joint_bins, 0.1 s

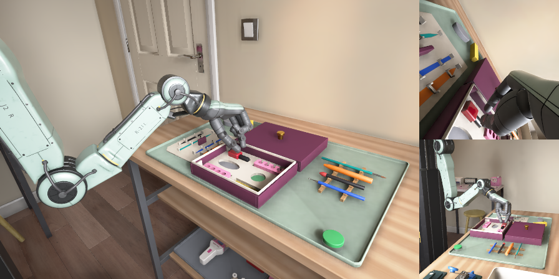R joints 4 3 123 -6 -74 -28, 605 -67 60, 24 -39 -89, 95 26 15, 0, tips 20 43 149, 22 69 150, 8 52 90, -13 48 80. Torso joints 574. Camera 206 -623 422, 42 79 -45, 86 -50 -7

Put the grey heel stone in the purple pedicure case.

129 132 130 134 122 129 23 128 125 128 128 131 128 128 128 128 128 128 128 128
